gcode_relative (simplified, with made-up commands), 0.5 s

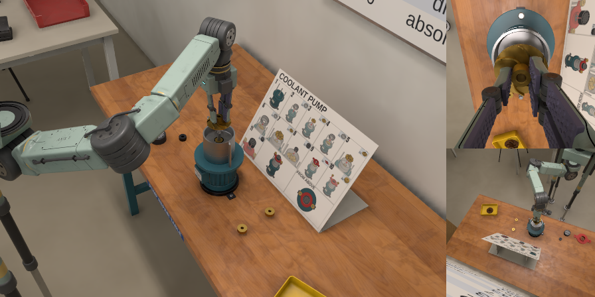R 754 -42 1019, 0 -1 -100, 99 13 0, 20. Base. Camera 393 -960 1809, 28 68 -68, 93 -38 0

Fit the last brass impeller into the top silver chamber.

G91 G1 X0.3 Y0.8 Z-9.6 A0.0 B0.0 C0.0 S11.9
